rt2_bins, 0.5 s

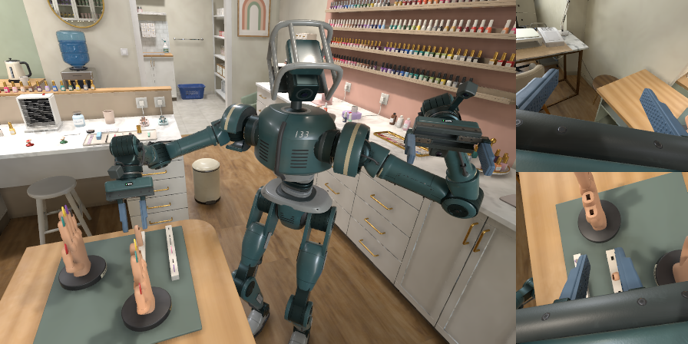R 570 -209 180, 39 42 -82, 73 -68 0, 34. L 378 423 444, 97 11 -23, 10 -99 -2, 110. Base. Camera 957 333 652, -79 -40 -46, -47 88 3

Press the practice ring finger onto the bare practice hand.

0 80 67 86 126 128 129 175 128 128 128 128 128 128 0 128 128 128
